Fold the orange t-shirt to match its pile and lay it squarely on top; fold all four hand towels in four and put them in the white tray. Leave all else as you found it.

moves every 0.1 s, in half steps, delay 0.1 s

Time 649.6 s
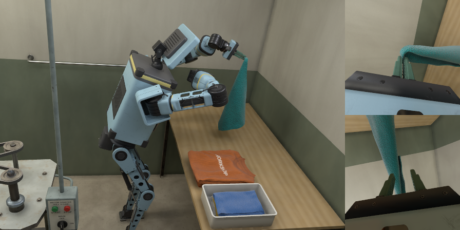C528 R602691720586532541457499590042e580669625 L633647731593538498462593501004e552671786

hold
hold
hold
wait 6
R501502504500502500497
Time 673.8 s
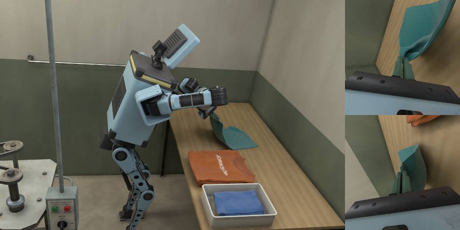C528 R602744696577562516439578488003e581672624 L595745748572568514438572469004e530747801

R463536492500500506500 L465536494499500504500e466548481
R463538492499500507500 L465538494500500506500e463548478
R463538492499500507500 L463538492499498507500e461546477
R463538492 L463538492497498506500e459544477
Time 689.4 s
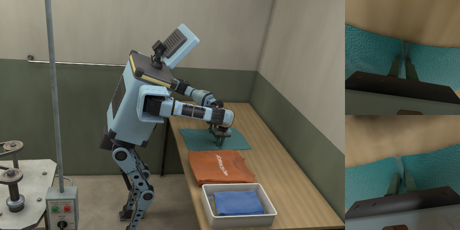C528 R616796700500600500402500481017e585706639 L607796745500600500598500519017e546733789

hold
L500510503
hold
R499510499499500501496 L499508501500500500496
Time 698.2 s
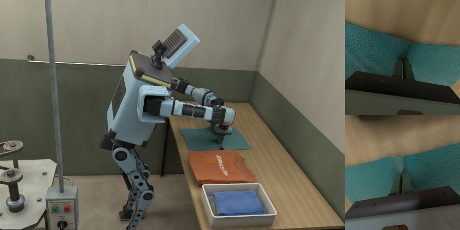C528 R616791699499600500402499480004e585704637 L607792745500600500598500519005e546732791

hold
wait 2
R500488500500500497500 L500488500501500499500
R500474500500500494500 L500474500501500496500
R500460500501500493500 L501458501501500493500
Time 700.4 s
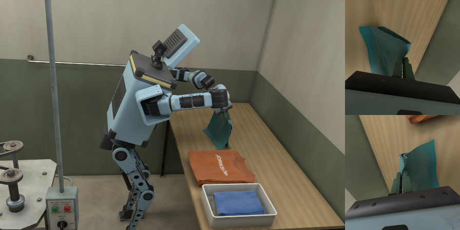C528 R624740701557581512420558484004e580671623 L615740747557581511580441515004e545714804

R540458511505500477500 L538456509505500477500
R540460511505500477500 L540458508504500479500
R534468508504500482500 L535468506502500480500
R530474507503500486500 L530474507504500484500
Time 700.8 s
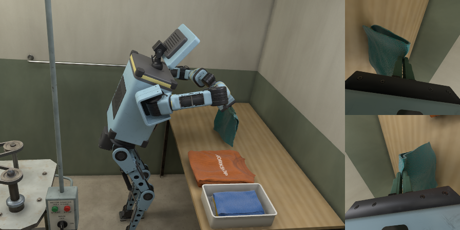C528 R632732703569571514430570486004e580669624 L623732749569571513570430514004e546711804

R523480505503500489500 L523480505503500489500
R511490503 L511490503501500493500
R504496501
L500500500
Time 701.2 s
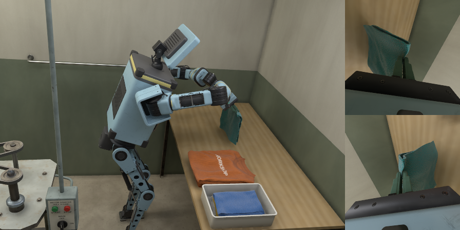C528 R635730704572568515434574486004e580669624 L626729749573567514566426513004e546711804

R500500500
hold
hold
hold
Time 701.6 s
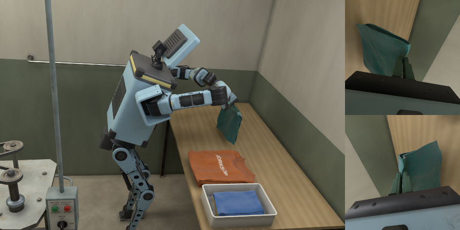C528 R635730704572568515434574486004e580669624 L626729749573567514566426513004e546711804

hold
hold
hold
hold
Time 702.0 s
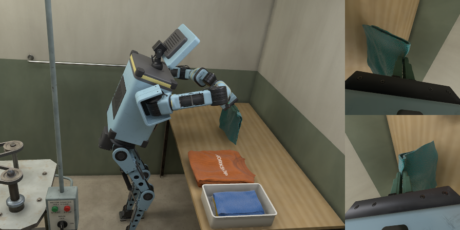C528 R635730704572568515434574486004e580669624 L626729749573567514566426513004e546711804

hold
hold
hold
hold
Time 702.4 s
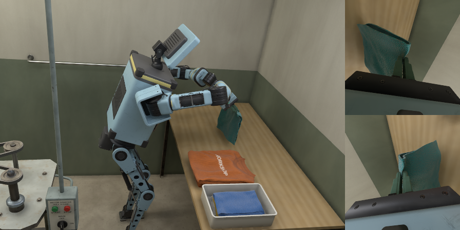C528 R635730704572568515434574486004e580669624 L626729749573567514566426513004e546711804

hold
hold
hold
hold
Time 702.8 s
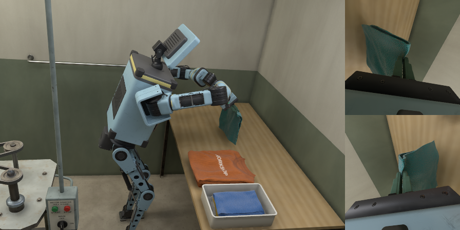C528 R635730704572568515434574486004e580669624 L626729749573567514566426513004e546711804

hold
hold
hold
R503508500 L504508501500500500500
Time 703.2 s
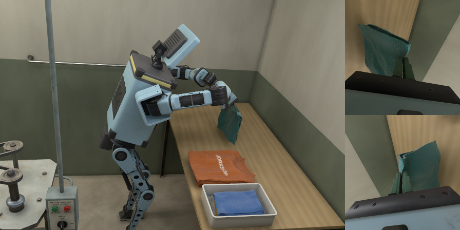C528 R635730704572568515434574486004e580669624 L626729749573567514566426513004e546711804

R508518500 L509518503
R511528500 L510528504499500501500
R508532500500500503500 L507532504499500501500
R496534499e504512507 L496534501500500503500
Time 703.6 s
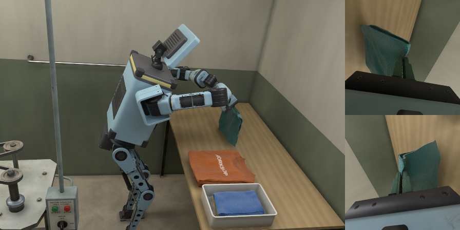C528 R637735704571568515433573486004e581673625 L627735750572568514567427513004e546713804

R483538497500500503500e503508503 L484538499500500503500
R465538494500500503500 L466538495500500503500
R452540490499500504500 L450540491499500504500e486518514
R446534487 L446536490e485514516
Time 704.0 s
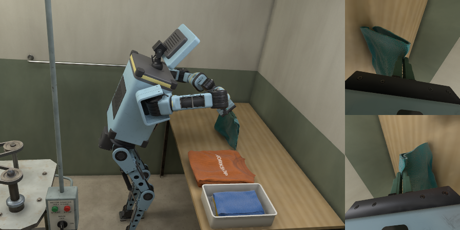C528 R630743703570570514431571486004e582675625 L621743749570570514569428513004e543717806

R446538487500500503500 L445540488500500503500
R447542488 L446544490500500503500
R447542488 L448542491
R447542488 L448544491
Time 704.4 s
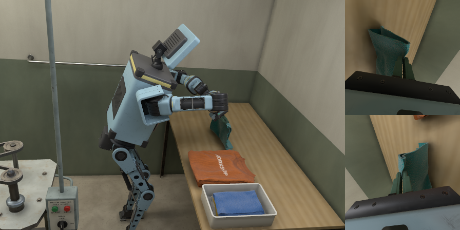C528 R619752700569571514430570486004e583679623 L609752747569571514569429513004e540722808

R449542490e504520510 L448542491
R449542490 L450542491
R450540488 L450542491
R452542490 L450546491
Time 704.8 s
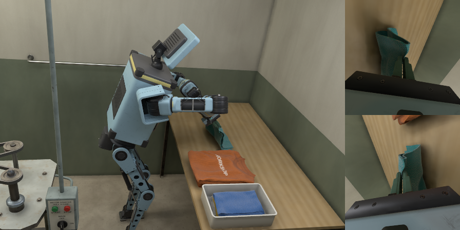C528 R608761698569571514430570486004e584684625 L598761745569571514569429513004e536728809

R453542491 L453542491
R453542491501502499500 L453542491
R455540489e506534517 L453542491
R455540489e505532518 L455540492499500499500
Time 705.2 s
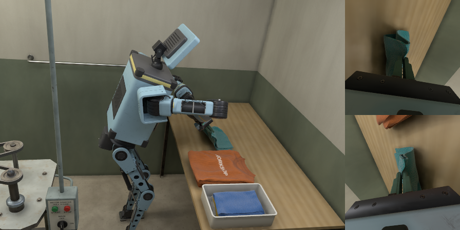C528 R597770696569571514431571487004e585692628 L588770742570570514569429513004e532735809

R455540489e502536518 L455540492
R456536491500500497500e502538518 L457538492
R457538489e502542518 L457540492501500499500
R459538491e499542518 L457538492
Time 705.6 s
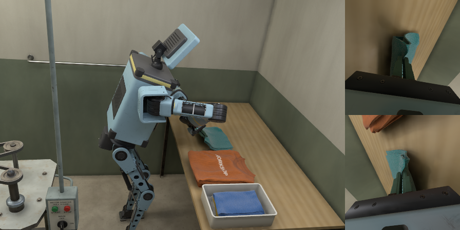C528 R588779694570570514431571486004e585700632 L579779741570570513568428513004e528741809

R460534492e497540517 L459534494
R460534492e496540518 L462534494
R460534489501500499500e496542518 L460536492500498497500
R462530491 L460530492
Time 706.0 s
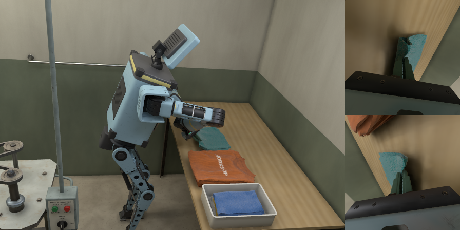C528 R579786692571569515432572486004e585709635 L570787739571569514568427513004e524746807

R462528491500500497500 L462528494e487516493
R466522492 L466522495501500499500e490512496
R470518493500502497500 L469518495e489514495
R476514493 L474514495501500499500e490514496
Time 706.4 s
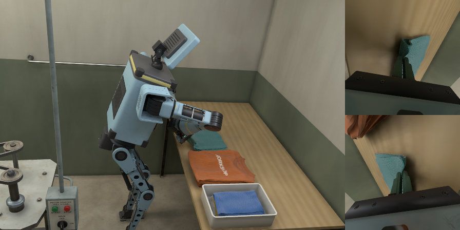C528 R571792691572568515433573487004e583717639 L562792737572568514567427513004e522750806

R483508495 L482510496500500497500e493510496
R491504497 L490506499
hold
hold
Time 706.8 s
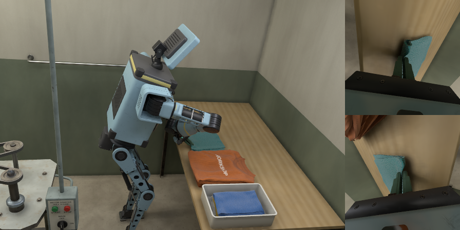C528 R569793690572568515433573487004e582719640 L560793737573567514566426513004e521751806

hold
R500500497501500499510 L499500504500500500510
R501498496501500499516 L499498504500500500516
hold
R500496500500500500504 L500496500500500500504
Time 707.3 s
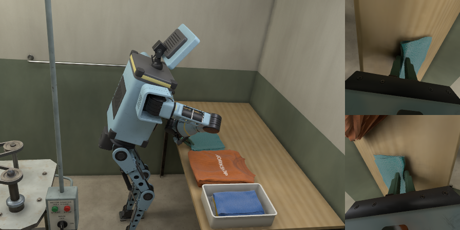C528 R569793690572567515434574487020e583719640 L560793737573567514566426513020e520751806

R500496500 L500496500
R499494499 L500494500
R493496499499500504500 L493496499500500503500
R487496499499500507500 L487496496499500507500
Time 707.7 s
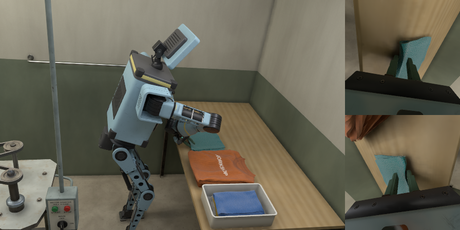C528 R569792690572568515434574487024e583718639 L559792738572567514566426513024e520751806

R483496497497500509500 L482496496499500510500
R480492495497500511503 L479492496497500511503
R480488495496500516500 L479488496497500514500
R483484495495500517500 L483484497497500517500
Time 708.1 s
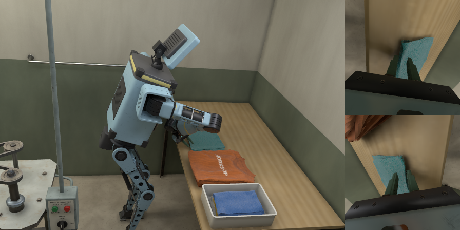C528 R565790689566574513428568486027e583717638 L555791737567573513572432514027e520751806

R489478497495500520500 L490478499496500521500
R496472499495500523504e509454473 L496472499496500524504
R503462500495498526500e509440467 L501462501495500526500
R508456500493498527503e506436459 L504456501496500527503
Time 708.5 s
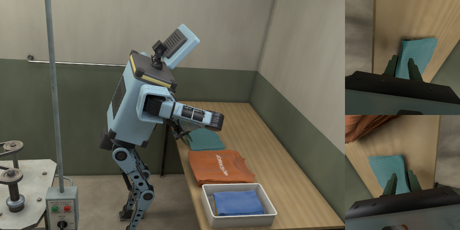C528 R563785689554584511418555484031e585708632 L553785736554583511582445516031e523748807

R508460500493500527500e502442458 L509458503496500527500
R510466501495502526500 L514464503495498526500e530464504
R510476504500512523500 L521476504492486523500e533460506
R511484505505524518505 L531486505489474517505e528462505
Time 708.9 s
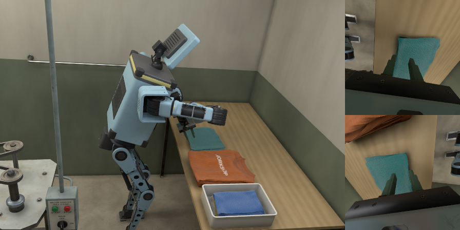C528 R565777689536593507409537483034e585698624 L556777737537593507591462520034e529742807

R513488507505532515500 L547488506489470512500e527458507
R510490510505532515500 L558490506489470512500e524464504
R512490514507530515500 L569490506489468512500e520478494
R513492515507530515504 L575490506489468512504
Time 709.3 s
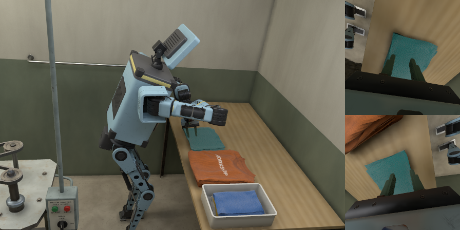C528 R567774691526596504404526506039e584698622 L566774738526596506587474542039e534735807

R510494515506532514500 L579492504487470510500
R509494517506532514500 L582494504487470510500
R509494520506530514500 L579494504489470512500
R509496520506530514504 L575494500489470512504
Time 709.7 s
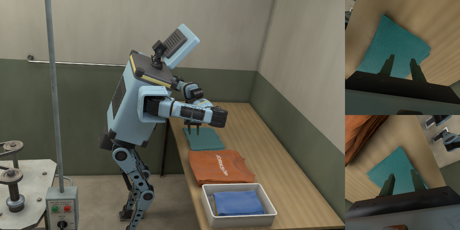C528 R570772694516599504406514530043e584700621 L583773739516599502576486563043e539733802

R506498520506530517500 L566496497487468510500
R503498520507530515500 L557498496489468509500
R503498520504532513500 L544498495492470509500
R503500520502532510503e503502514 L535498492494470506504
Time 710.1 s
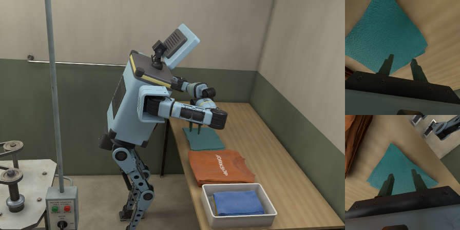C528 R571772699506600507414502551047e584703622 L597772738508600497560498580047e543732796

R503502520500530506500 L531502491499468504500
R502504518499530501500 L528506491500468503500
R502506518499532501500 L527506487500468503500
R503508520497532503503 L525508485500468503503
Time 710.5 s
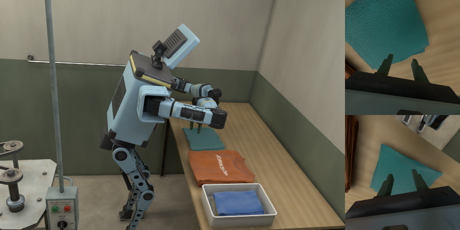C528 R571772703504600505429499570050e585704627 L603773737505600497539501592051e546732789

R502510521497532503500 L524510484500470503500
R500514525497530503500 L522512483501470501500
R498516526499530504500 L522514480503468503500
R499516524500532503503 L519514477501468504503e514494466
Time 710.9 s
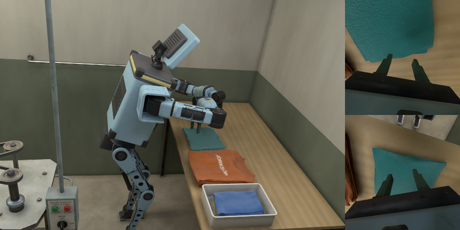C528 R572775708502600502447499585053e585707633 L608775733503600499517501599054e549732781

R499516524499532501500 L517516477500470503500
R498518526497530503500e498510531 L515518479500470503500
R496516524497526503500 L512518479500474503500
R498514520499522501500 L508514480500478500500
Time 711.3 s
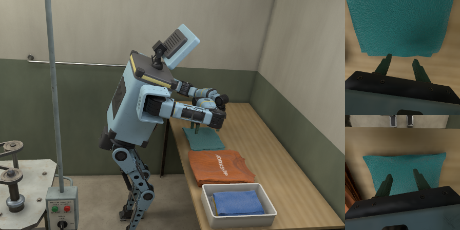C528 R571778713500600501468499595056e584710639 L612779728500600500493500600057e551732774

R496514516499518501500 L504514484500482500500
R496510513500512500503 L503508489500486500500
R499504507500506500500 L501504493
L500502497500498500500
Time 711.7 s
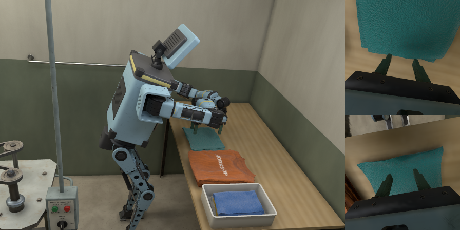C528 R570781716499600500480500598059e584712642 L612781725500600500481500598057e551732770

R500500500
L500500500
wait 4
R501498499
hold
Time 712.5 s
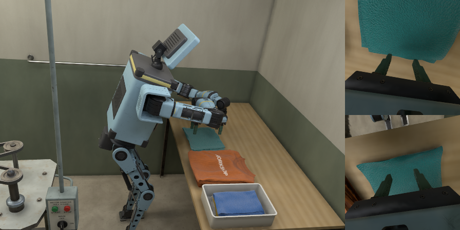C528 R570781716499600500480500598059e584712642 L612781725500600500481500598057e551732770

hold
hold
R504500493500500500497 L500502508500500500497
R510500481500500500493 L500502520
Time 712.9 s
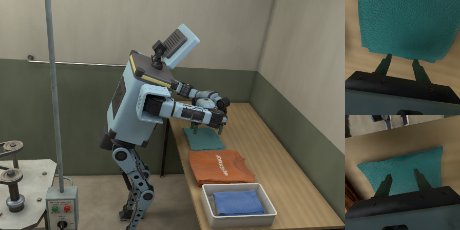C528 R571781716499600500480500598057e584712641 L612781725500600500481500598054e551732771

R517500474 L501504528500500500495
R522500468500500500494 L499504533500500500486
R528500463 L501506540
R533500463500500500495 L501506542499500501492
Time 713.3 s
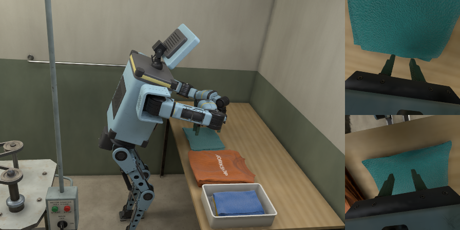C528 R575781709499600500480500598046e584711634 L613782733500600500481500598040e550733776

R536500465 L499508544
R538502470500500500494 L499508541500500500492
R539502477e500490477 L499508538
R541502484500502500495 L499508535500500500495
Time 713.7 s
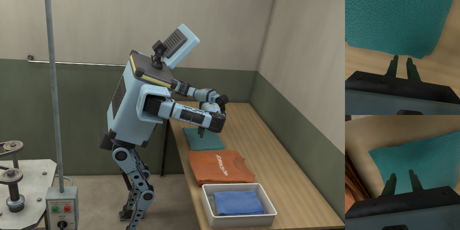C528 R584781702499600500480500598035e584710627 L612784742500600500481500598024e548735782

R544502489 L499510533
R548506493500500500495 L499510533501500501495
R557508499 L499510530
R559512502500500500495 L501512528500500500496
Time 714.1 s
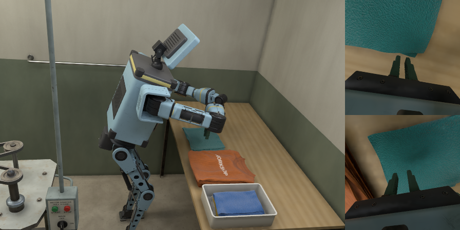C528 R594782700499600500480500598025e584710626 L612786748499600500481500598014e546735786

R559514505 L499512527
R558514506500500500495 L499512524
R554514505 L499512518
R547516503e502502521 L500512514500500500491
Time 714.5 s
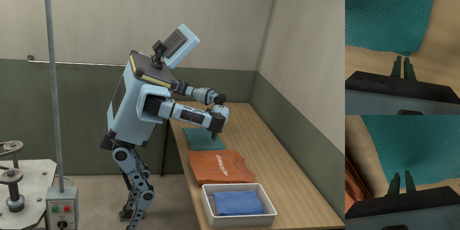C528 R607785701499600500480500598015e584712630 L612789754500600500481500598009e544736789

R537516505 L500512508
R528516505499500499497 L500512506
R521518504 L501514504
R520518502 L500514503
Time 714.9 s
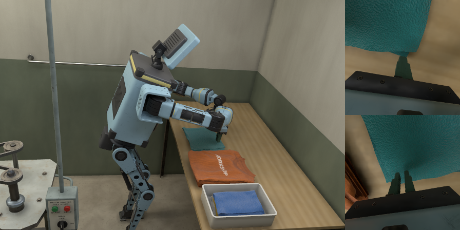C528 R613789702499600500480500598012e584713634 L612791755500600500481500598000e544737789

R514516503 L499512501
R511514503 L500510503
R507512501 L501506501
R503510500500500500503 L500504500
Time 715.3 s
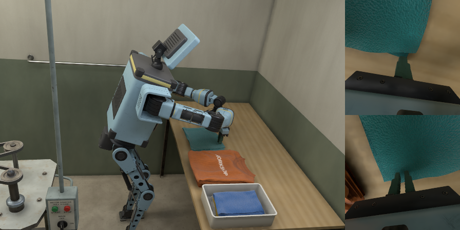C528 R616792702499600500480500598012e584715636 L612794756499600500481500598000e543738789

hold
R500502500500500500495 L500502500
hold
hold
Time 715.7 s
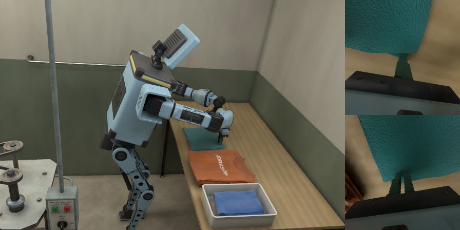C528 R616792702499600500480500598010e583715637 L612794755499600500481500598000e543738789

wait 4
R500506500 L499506499
R500510500 L496510499
R500510500 L497510500
R501506501 L500506500
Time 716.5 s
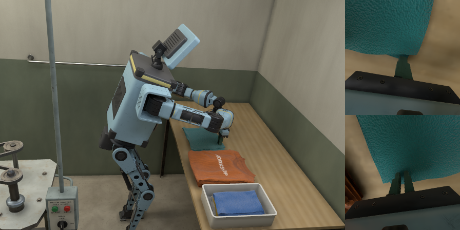C528 R616794702499600500480500598010e583716637 L612795755499600500481500598000e543739789

R500504500 L500506500
R500504500 L500506500
R500504500 L500504500
R500506500 L500504500
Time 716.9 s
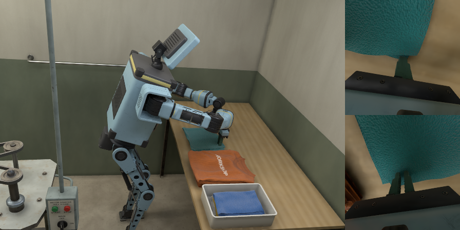C528 R616795702499600500480500598010e583717637 L612796755500600500481500598000e543739788

R500504497 L500506500
R498504493
R500504489
R500504486
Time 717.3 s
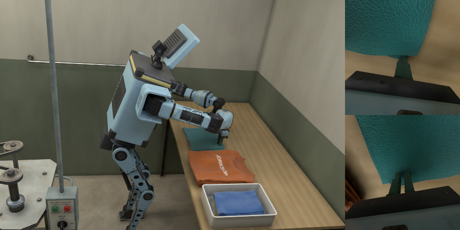C528 R616795701499600500480500598010e583717636 L612796755500600500481500598000e543739788

R500504483
R500504483500500500500 L500502500
R500504483
R501504482
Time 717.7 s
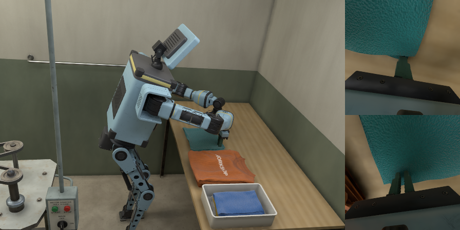C528 R616795699500600501480499598010e583717633 L612796755500600499481500598000e543739788

R501504482 L500504503
R498504484
R498504490
hold
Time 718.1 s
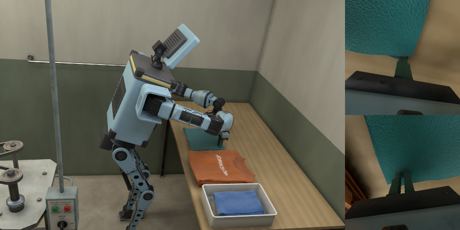C528 R615795697500600501480499598010e583717631 L612796755500600499481501598000e543739788

hold
R501506493
R501506487
R501504484
R501504484
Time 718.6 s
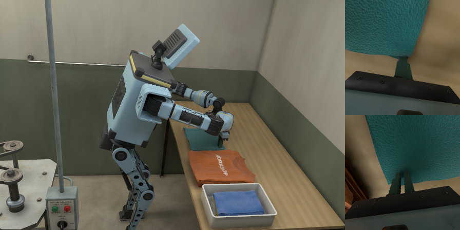C528 R615795696500600501480499598010e583717630 L612796755500600499481501598000e543739788

R501506484
R500506486
R501504487 L499506501
R501504487
